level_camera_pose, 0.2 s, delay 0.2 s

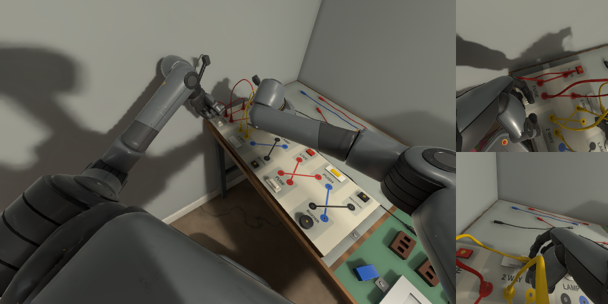R 175 462 525, -14 94 32, 95 4 30, 0, tips 17 36 107, 25 56 109, 6 45 63, -14 43 56. L -33 429 502, 74 60 -29, 35 -72 -60, 9, tips 17 -28 108, 26 -65 109, 6 -43 75, -13 -40 67. Base. Head 28 52. Camera 1332, -1 79 61, 100 2 0
R544615381486594532595504530000t500500500i500500500m500500500r500500500 L492607376574560471535428440009t500500500i500500500m500500500r500500500 B500500500 E500500

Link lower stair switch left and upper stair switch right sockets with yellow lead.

R548615383475593527583505556000t502504498i500496498m500500501 Lr500500499
